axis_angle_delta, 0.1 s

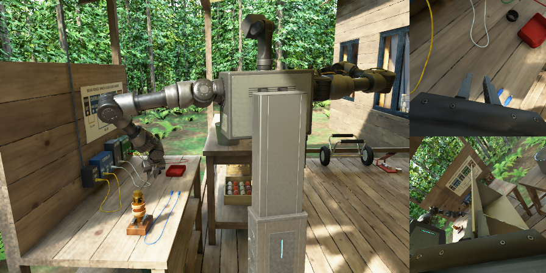R 483 -328 1365, 30 91 -29, 76 -42 -50, 3. L 325 505 930, 53 16 -83, 27 -96 -1, 25. Base. Camera -1148 441 1471, 96 -15 -23, -16 -99 -3

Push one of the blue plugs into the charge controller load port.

right position: 0.0 0.0 0.1; rotation: 0.96 -0.27 0.00 0.9; gripper: 0.0
left position: -2.3 -3.9 -0.7; rotation: -0.03 0.00 -1.00 10.3
base: 0.0 0.0 0.0
